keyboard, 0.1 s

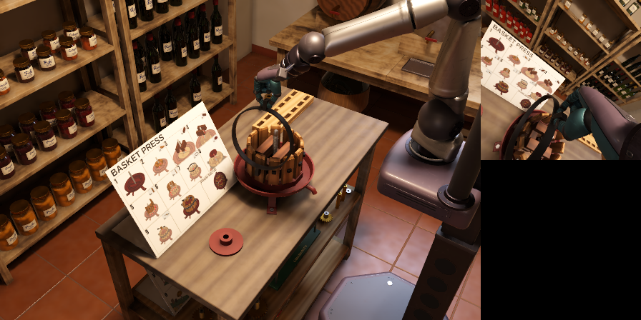R 73 757 1138, -3 100 2, -82 -4 57, 0, tips 15 37 123, 17 59 124, 7 45 63, -10 43 56, -22 42 51. Base. Camera 1119, 0 65 76, 100 0 0

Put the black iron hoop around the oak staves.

> d8 f4 w12 x1
